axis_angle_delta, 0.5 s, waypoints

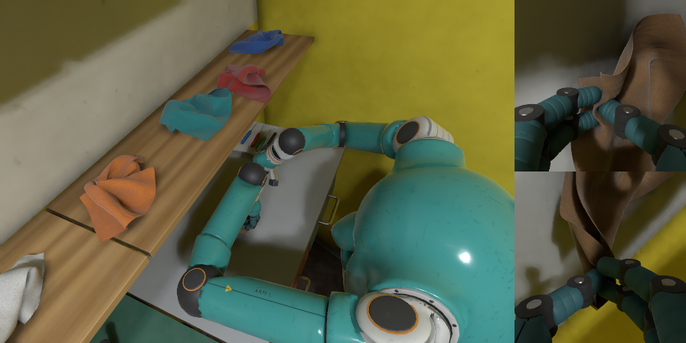R 499 -164 939, 61 1 -79, 56 70 44, 0, tips 0 -4 145, 12 6 147, -12 4 147. L 468 -31 876, 24 0 -97, 97 0 24, 0, tips 0 8 144, 12 -7 145, -12 -7 145. Base. Camera 141 428 1659, 34 -61 -71, -91 -42 -7

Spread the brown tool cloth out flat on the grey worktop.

right position: 0.1 0.5 0.5; rotation: 0.60 0.80 0.01 0.1; thumb: 0.0 2.5 -1.6; index: 0.0 -1.9 -1.0; middle: 0.0 -2.0 -1.1
left position: 0.0 0.4 1.0; rotation: -0.02 -1.00 0.00 3.4; thumb: 0.0 -0.2 -0.1; index: 0.0 0.2 -0.1; middle: 0.0 0.2 -0.1
base: 0.0 0.0 0.0
